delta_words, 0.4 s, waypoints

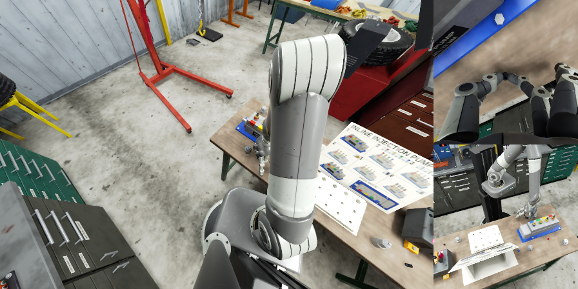R 254 790 359, 1 100 -5, 23 -5 -97, 8, tips 0 -18 175, 30 105 172, 0 14 177, -30 105 172. Base. Camera 820, 0 87 49, 100 0 0

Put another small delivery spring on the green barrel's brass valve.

R right 8 up 53 away 14 close 8t500508497i500493504m500487494r500492504 B500500500
